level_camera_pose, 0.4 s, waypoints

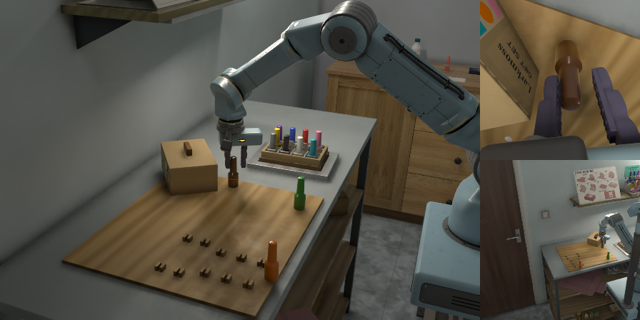R -14 560 1234, 0 100 0, 99 0 13, 28. Base. Camera 634, 1 41 91, 100 -2 0
R496640558500600500599500513028 B500500500

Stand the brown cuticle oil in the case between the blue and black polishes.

R496640558500600500599500513001
